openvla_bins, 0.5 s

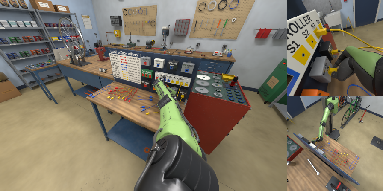R 269 -16 895, 35 17 92, 76 52 -39, 3, tips 12 36 123, 16 62 126, 7 45 63, -10 44 56. Base. Head -60 36. Camera 606, 0 -81 -58

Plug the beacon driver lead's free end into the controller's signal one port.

107 108 109 125 132 110 35 130 121 129 128 131 128 127 127 135 128 125 134 128 128 128 128 128
